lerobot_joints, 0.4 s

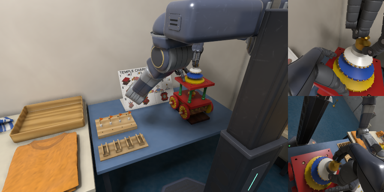R joints 46 87 -80 84 123 -100 -86, 414 -170 322, 0 0 -100, -64 77 0, 39, tips 15 20 124, 24 74 125, 6 74 125, -10 40 66, -22 39 60. L joints 11 44 -54 77 74 -63 4, 454 -134 225, -43 -48 -76, -67 74 -8, 96, tips 17 11 122, 24 -104 125, 6 -107 125, -10 -40 66, -22 -39 60. Torso joints 657. Base. Camera -343 458 625, 82 -30 -49, -35 -94 -2
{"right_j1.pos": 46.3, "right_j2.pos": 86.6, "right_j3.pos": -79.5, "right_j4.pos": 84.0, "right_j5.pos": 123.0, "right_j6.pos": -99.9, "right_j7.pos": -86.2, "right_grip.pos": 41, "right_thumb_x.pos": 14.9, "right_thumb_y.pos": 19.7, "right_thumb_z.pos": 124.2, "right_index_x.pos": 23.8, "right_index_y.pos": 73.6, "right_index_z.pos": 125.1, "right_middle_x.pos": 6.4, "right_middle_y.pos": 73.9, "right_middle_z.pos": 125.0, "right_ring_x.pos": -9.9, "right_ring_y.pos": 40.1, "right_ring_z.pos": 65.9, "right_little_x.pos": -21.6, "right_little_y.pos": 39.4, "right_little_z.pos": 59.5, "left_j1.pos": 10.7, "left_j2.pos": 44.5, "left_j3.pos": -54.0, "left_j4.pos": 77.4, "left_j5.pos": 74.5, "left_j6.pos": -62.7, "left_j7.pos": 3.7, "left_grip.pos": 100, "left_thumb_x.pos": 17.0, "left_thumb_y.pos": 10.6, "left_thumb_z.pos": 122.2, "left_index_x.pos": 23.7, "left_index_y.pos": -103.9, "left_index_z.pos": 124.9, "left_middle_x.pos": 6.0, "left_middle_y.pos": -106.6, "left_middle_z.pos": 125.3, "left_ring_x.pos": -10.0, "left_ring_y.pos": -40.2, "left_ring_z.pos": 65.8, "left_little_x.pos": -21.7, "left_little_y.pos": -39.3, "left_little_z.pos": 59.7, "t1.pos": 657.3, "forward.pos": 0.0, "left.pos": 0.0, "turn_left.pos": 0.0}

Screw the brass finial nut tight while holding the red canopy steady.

{"right_j1.pos": 46.3, "right_j2.pos": 86.7, "right_j3.pos": -79.5, "right_j4.pos": 83.9, "right_j5.pos": 123.0, "right_j6.pos": -99.9, "right_j7.pos": -86.3, "right_grip.pos": 27, "right_thumb_x.pos": 15.0, "right_thumb_y.pos": 27.2, "right_thumb_z.pos": 124.2, "right_index_x.pos": 23.8, "right_index_y.pos": 66.7, "right_index_z.pos": 125.1, "right_middle_x.pos": 6.4, "right_middle_y.pos": 65.3, "right_middle_z.pos": 125.1, "right_ring_x.pos": -10.0, "right_ring_y.pos": 39.9, "right_ring_z.pos": 65.1, "right_little_x.pos": -21.4, "right_little_y.pos": 39.4, "right_little_z.pos": 59.6, "left_j1.pos": 10.4, "left_j2.pos": 44.5, "left_j3.pos": -54.3, "left_j4.pos": 76.6, "left_j5.pos": 74.3, "left_j6.pos": -63.0, "left_j7.pos": 3.6, "left_grip.pos": 89, "left_thumb_x.pos": 13.0, "left_thumb_y.pos": 7.6, "left_thumb_z.pos": 122.1, "left_index_x.pos": 23.8, "left_index_y.pos": -105.5, "left_index_z.pos": 123.5, "left_middle_x.pos": 2.8, "left_middle_y.pos": -102.3, "left_middle_z.pos": 126.4, "left_ring_x.pos": -10.0, "left_ring_y.pos": -40.2, "left_ring_z.pos": 65.5, "left_little_x.pos": -21.6, "left_little_y.pos": -38.7, "left_little_z.pos": 59.9, "t1.pos": 656.9, "forward.pos": 0.1, "left.pos": 0.1, "turn_left.pos": 0.0}
